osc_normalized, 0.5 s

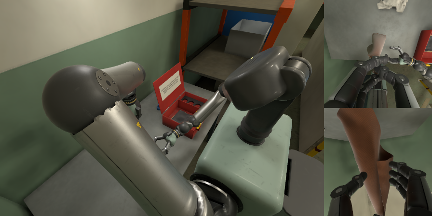R 430 -54 202, 32 94 -16, -95 32 0, 51, tips 0 -35 144, 23 34 146, 0 34 147, -23 34 146. L 480 31 473, 0 1 -100, -1 -100 -1, 0, tips 0 -1 141, 23 13 139, 0 -14 149, -23 13 140. Base. Camera 102 329 1016, 43 -59 -69, -82 -58 -1

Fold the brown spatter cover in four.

[-0.108, 0.135, 0.008, 0.039, -0.007, 0.233, 0.05, 0.000, 0.000, 0.000, 0.000, 0.000, 0.000, 0.000, 0.000, 0.000, 0.000, 0.000, 0.000, 0.000, 0.000, 0.000, 0.000, 0.000, 0.000, 1.00, 0.000, 0.000, 0.000, 0.000, 0.000, 0.000, 0.000, 0.000, 0.000, 0.000, 0.000, 0.000, 0.000, 0.000, 0.000]
